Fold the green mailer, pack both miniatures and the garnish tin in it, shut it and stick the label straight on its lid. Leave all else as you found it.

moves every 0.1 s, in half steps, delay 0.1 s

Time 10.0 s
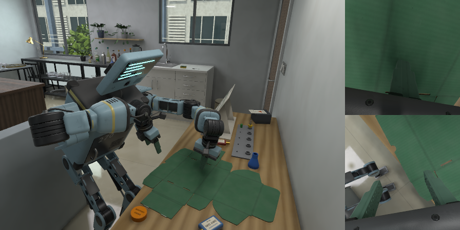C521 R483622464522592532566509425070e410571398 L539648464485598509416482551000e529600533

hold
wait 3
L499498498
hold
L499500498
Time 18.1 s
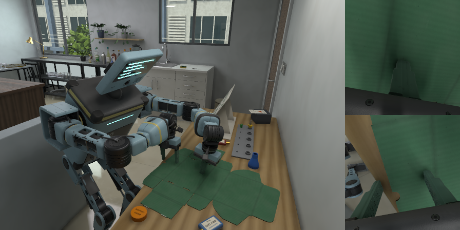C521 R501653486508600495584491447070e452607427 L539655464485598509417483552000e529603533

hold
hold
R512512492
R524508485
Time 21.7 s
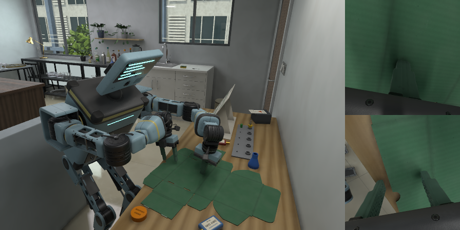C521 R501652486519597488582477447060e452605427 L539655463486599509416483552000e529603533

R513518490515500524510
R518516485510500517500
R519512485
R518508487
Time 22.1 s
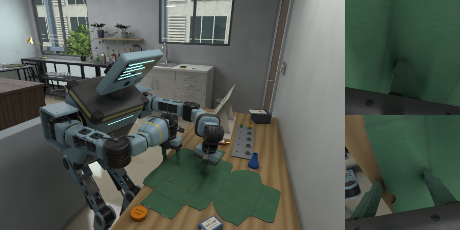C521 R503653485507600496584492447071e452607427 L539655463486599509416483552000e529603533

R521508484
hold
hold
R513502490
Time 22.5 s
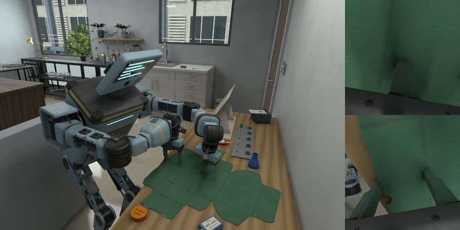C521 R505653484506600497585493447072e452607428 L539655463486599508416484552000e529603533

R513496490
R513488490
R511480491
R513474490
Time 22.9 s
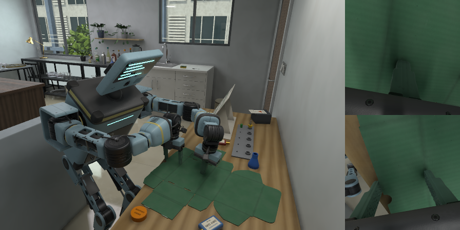C521 R505652483506600496584493447071e452607428 L540655463486599508416484552000e529603533

R517468488
R520466486
R524468485
R520480486
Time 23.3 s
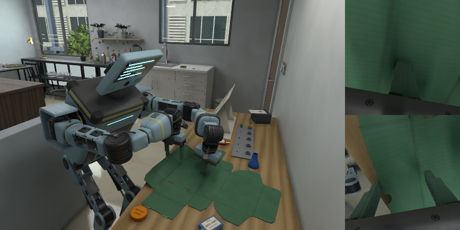C521 R507645482507600496584492447072e453603428 L540655463486599508416484552000e529603533

R512492492
R493508503494502492500e494494492
R474522516491500484489e492498488
R469540518490500483500
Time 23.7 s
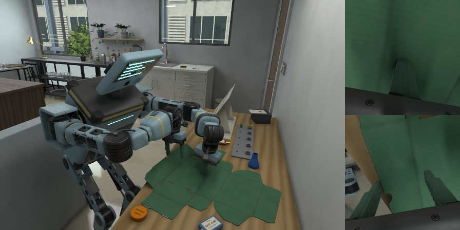C521 R506644482510599493584488446070e453601428 L540655463486599508416484552000e529603533

R476550515491500484500
R488536508493500490500
R497514503
hold
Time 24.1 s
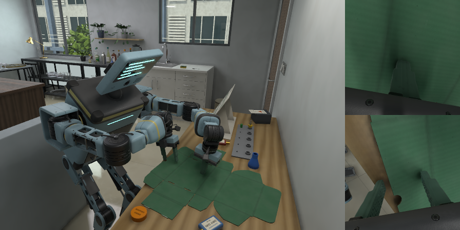C521 R502652485520597488582477447060e452604427 L540655463486599508416484552000e529603533

hold
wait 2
R508500494494500492500
R515496489490500483490
R517490488491500484500
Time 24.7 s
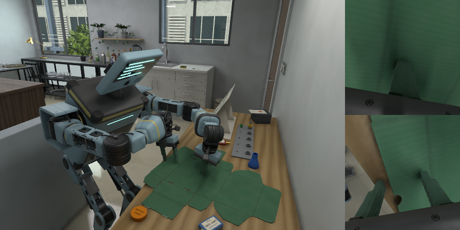C521 R502651485523596485581472448060e452603426 L540655463486599508416484552000e529603533

R512486492492500488500
R510474493485500476500
R512464492476500461500
R517460490474500457500
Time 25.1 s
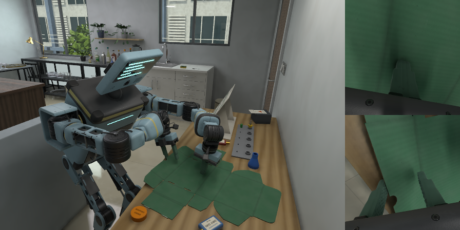C521 R504647484538590476576456452051e452599427 L540655463486599508416484552000e529603533

R522460486476500462500
R528464483479500468500e501462508
R532470479483500472500
R536480477486500480500
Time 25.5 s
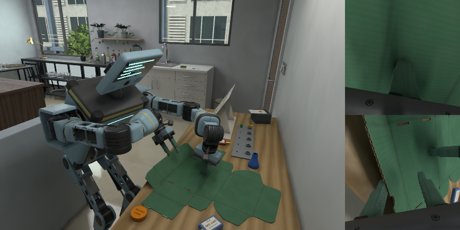C521 R508639481559572463561430462050e452592429 L540655463486599508416484552000e529603533

R539490474491500484490
R542496472
R545498469
R545504469
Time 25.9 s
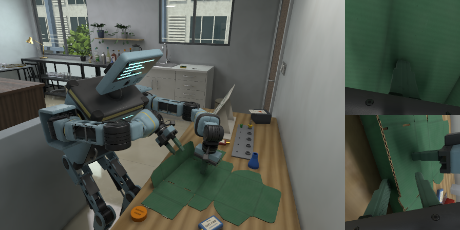C521 R515637477565565460555424465041e452591428 L540655463486599508416484552000e529603533

R544514471501500502500
R540522473505502511500
R537530475510502517500
R533534476513500518500
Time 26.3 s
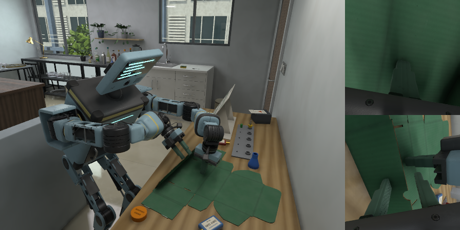C521 R522639472562568461557426464041e452593427 L540655463486599508416484552000e529603533

R527536481513500518500
R521530484
R516522486
R500502496494502492500e501492502
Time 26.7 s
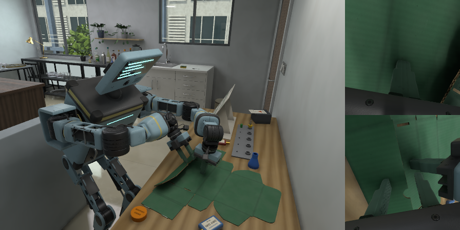C521 R526643470553578467566437458041e451596427 L540655463487599508416485552000e529603533

R484480507488502483500
R463468521
R448470530498500495500 L496518502
R435490540 L500494500
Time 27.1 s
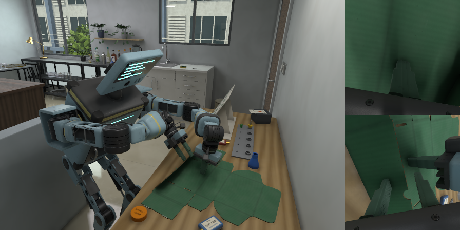C521 R520638474558572463561431461041e451592427 L540655463486599508416484552000e529603532

R427504546e506494513 L503464497e495474489
R430486545503500507500e507484515 L503428497e494456492
R441462535506500513500e502462510 L500414500e495454494
R467468519e498470505 L500446500
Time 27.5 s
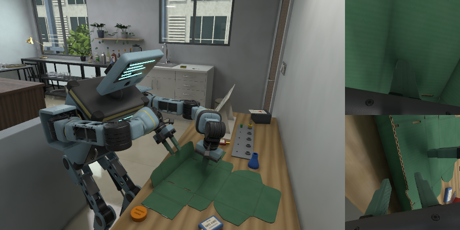C521 R506635483557574464563433460041e452588430 L540644463485598509417483552000e528596531

R490490507502500504500e498488501 L500482500
hold
L500504500
R500496500
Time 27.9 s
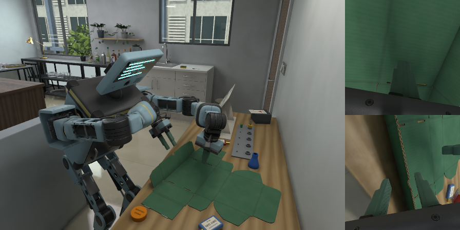C521 R503633484554576465565436459041e452586430 L540640463485598509417482552000e527595531

hold
hold
R498500501
L500502500
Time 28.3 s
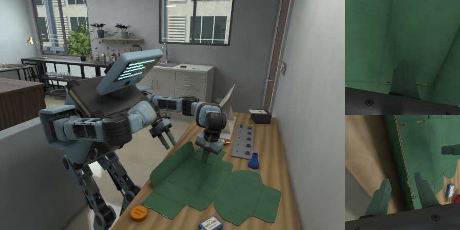C521 R503632485554576465565435459041e452586430 L540640463485598509417482552000e527595531

hold
hold
R490500478515528495500e489480490 L493496519496468500500
R481502458530554489500e479468477 L489492538493436499500
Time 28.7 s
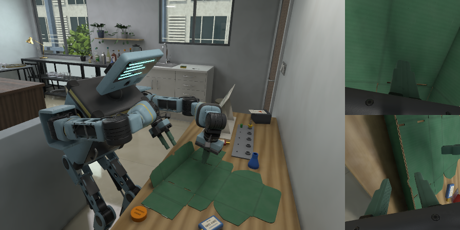C521 R502632483553577465560437452041e451584429 L539640464484599507412483545000e529596534

R477500449533564485500e474476468 L487486550490420498500
R474498448532564483500e474482466 L484484551490420498500
R473498444532566483500e470484463 L483490554491420500500
R475494445534566483500e468494459 L485486555491420500500
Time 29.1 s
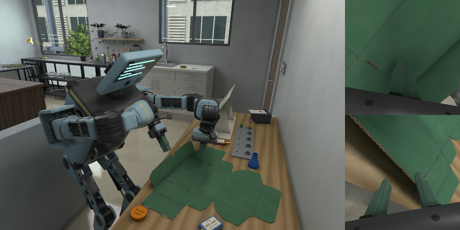C521 R496632472545580461521448417041e445579422 L536637475487599491401486490000e536596555

R474496448533564481500e466498458 L484486558491420500500
R473494446531564482500e460486461 L484484558491420500511
R473494446531566482500e461492463 L485486559493420499500
R474492448530568480500e461506458 L486486561493420499521
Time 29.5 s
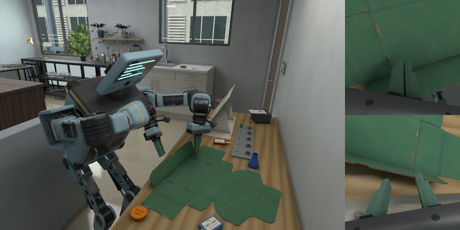C521 R491631462538584461478467408041e439578415 L533635486496598481419485443007e538595569

R475496450530568480500e461514456 L488488560493420499500
R476496452530566480500 L487490559493420499511
R478494455532568479500 L488490556491420500500
R478498457533570481500 L488494556491420500508
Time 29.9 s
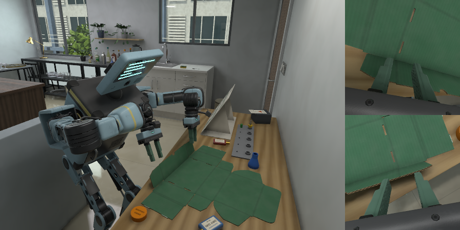C521 R485629450531588464428498431041e428582404 L530632500512596477471481406032e536593587

R482500460531570482500 L491496552493420499500e491490539
R484502464531570482500e461516472 L494500549493422499500e493488523
R485504467529572482500e465514476 L495504542493424499500e496492515
R488508474528572483500e473520479 L496508535493426499500e499496507
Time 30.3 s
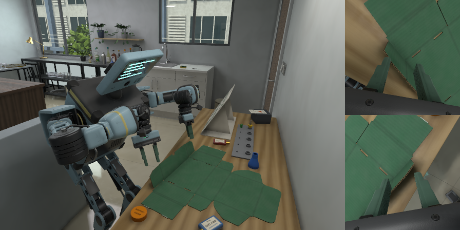C521 R482629442527592470404521479041e420586398 L528632511526595482527475407040e534591593

R494514483526572484500e486518489 L501514522491428500500
R499522487523570487500 L505522511491434500500
R507536490515544493500 L507538501496460500500
R512550492505516498500 L513548494
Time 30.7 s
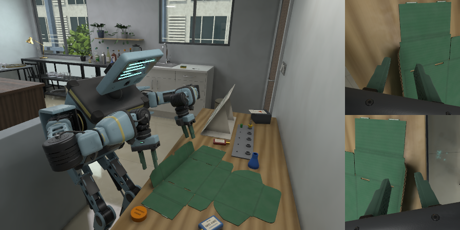C521 R481634439522594474408529527041e418591396 L528636514533594490563471428040e535592591

R514554492 L516554491500498500500
R514550492 L514552492
R509532496 L507532492
hold
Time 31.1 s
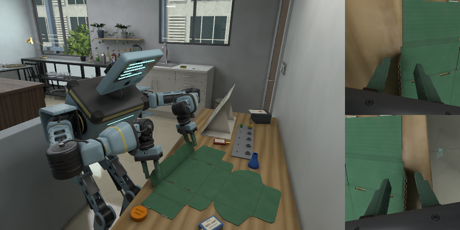C521 R484644437522594474409529528041e419597396 L531646512533594491564471429040e535597590

R500500500 L500500500
hold
hold
hold
hold
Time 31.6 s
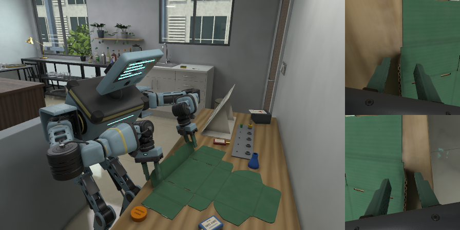C521 R484644437522594474409529528041e419597395 L531646512533594491564471429040e535597590

L502498499
hold
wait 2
R502498499500500500460 L502500499500500500460
R504498498 L504498498
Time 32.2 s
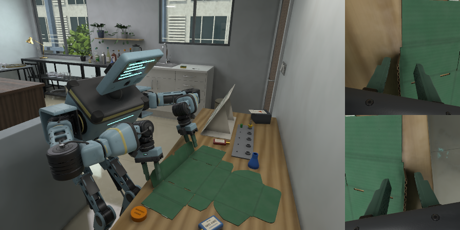C521 R484644437522594474409529528034e419597395 L532646512533594491564471429037e535597590

R505498496 L504498498
R508498494500496500500 L506498495500502500500
R521494493495478504500 L514492483505520498500
R535496486487458510500e512486508 L523494474515544493500e504486485
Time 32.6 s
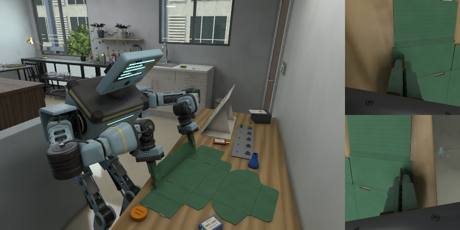C521 R486643436524594475407529522002e419596396 L533645510533594490560471425002e536597589

R546494490482436513500e519476513 L527490462518566487500
R546492499478422514500 L519490459522578486500
R542492510476416515500 L509492456522584486500
R541494517476416515500 L504492454521584484500
